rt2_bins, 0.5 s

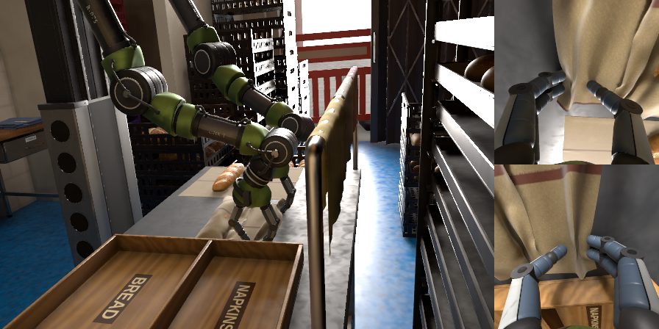R 451 -209 16, 0 0 -100, 100 0 0, 29, tips 0 -23 144, 12 23 146, -12 22 146. L 454 -10 16, -1 0 -100, -100 0 1, 31, tips 0 24 145, 12 -24 146, -12 -25 146. Base. Camera 716 -1063 470, -29 91 -29, 96 28 -8

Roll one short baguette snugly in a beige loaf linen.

0 124 128 127 128 128 128 226 128 130 128 128 126 128 128 126 127 125 128 128 128 128 128 226 128 125 128 128 130 128 128 130 127 128 128 128
